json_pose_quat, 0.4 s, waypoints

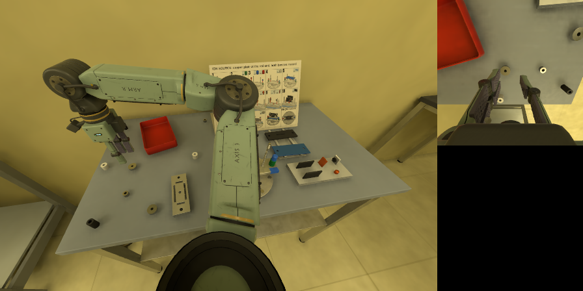R 562 333 949, -1 0 -100, -98 -20 1, 39. Base. Head 2 45. Camera 238 3 1329, 70 2 -71, 3 -100 0
{"arm": {"position": [0.562, 0.333, 0.949], "rotation": [0.004, 0.775, -0.633, -0.002], "gripper": 0.039}, "base": [0.000, 0.000, 0.000], "head": [0.031, 0.793]}

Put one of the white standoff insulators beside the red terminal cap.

{"arm": {"position": [0.572, 0.448, 0.915], "rotation": [-0.002, 0.775, -0.633, -0.002]}}
